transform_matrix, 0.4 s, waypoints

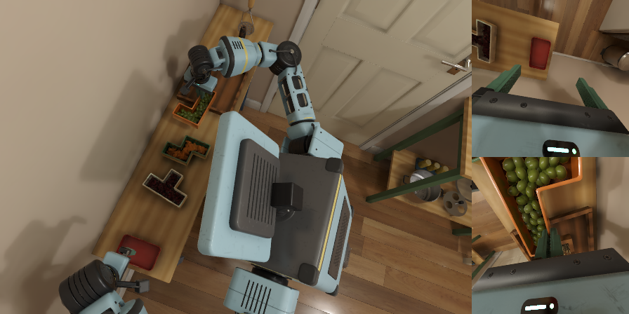R 519 -350 116, 1 0 -100, 100 -8 1, 4. L 469 313 274, 0 0 -100, 0 100 0, 110. Base. Camera 297 182 1063, 1 -34 -94, -93 -34 12
right matrix: 0.080 0.997 0.005 0.519 0.997 -0.080 -0.002 -0.350 -0.001 0.005 -1.000 0.116; gripper: 0.004
left matrix: -1.000 0.000 0.000 0.469 0.000 1.000 0.000 0.313 0.000 0.000 -1.000 0.274; gripper: 0.110
base: 0.000 0.000 0.000

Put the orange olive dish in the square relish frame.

right matrix: 0.583 0.812 0.003 0.510 0.812 -0.583 0.004 -0.375 0.005 0.000 -1.000 0.116; gripper: 0.000
left matrix: -1.000 -0.001 0.000 0.469 -0.001 1.000 0.000 0.313 0.000 0.000 -1.000 0.274
